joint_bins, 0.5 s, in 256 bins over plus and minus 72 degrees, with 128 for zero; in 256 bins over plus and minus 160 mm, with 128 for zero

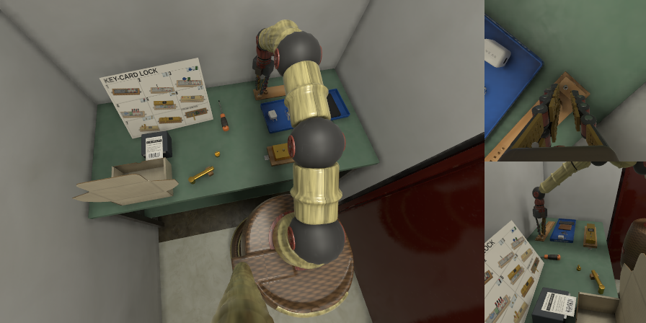R joints 4 53 19 55 0 53 -140, 794 -47 66, 0 1 -100, 69 72 0, 18. Torso joints 322. Base. Camera 40 181 939, 38 -7 -92, -17 -99 0

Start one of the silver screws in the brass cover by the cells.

128 131 129 127 128 126 128 35 128 128 128 128
